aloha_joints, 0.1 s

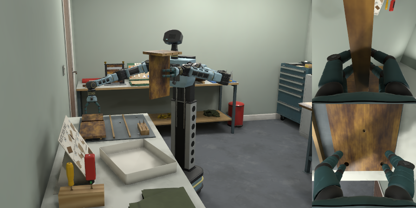R joints 64 47 -63 43 82 -76 33, 583 -454 72, 12 13 -98, 75 -66 0, 94, tips 19 -55 131, 19 55 131, -19 54 131, -19 -55 131. L joints 52 77 -42 125 18 -37 -22, 597 273 459, 99 -17 0, 17 99 0, 8, tips 19 9 130, 19 -16 130, -19 -16 130, -19 9 131. Torso joints 732. Base. Camera 2234 1468 759, -77 -59 -24, -61 80 0
[0.913, 1.346, -0.732, 2.189, 0.312, -0.648, -0.391, 0.07, 0.019, 0.009, 0.130, 0.019, -0.016, 0.130, -0.019, -0.016, 0.130, -0.019, 0.009, 0.131, 1.113, 0.822, -1.101, 0.749, 1.426, -1.328, 0.571, 0.84, 0.019, -0.055, 0.131, 0.019, 0.055, 0.131, -0.019, 0.054, 0.131, -0.019, -0.055, 0.131, 0.732, 0.000, 0.000, 0.000]

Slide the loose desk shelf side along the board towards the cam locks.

[0.912, 1.345, -0.729, 2.190, 0.304, -0.648, -0.387, 0.00, 0.018, -0.023, 0.107, 0.019, 0.031, 0.089, -0.018, 0.030, 0.093, -0.018, -0.035, 0.090, 1.128, 0.772, -1.104, 0.644, 1.426, -1.333, 0.518, 0.84, 0.019, -0.055, 0.131, 0.019, 0.055, 0.131, -0.019, 0.055, 0.131, -0.019, -0.055, 0.131, 0.733, 0.000, 0.000, 0.000]
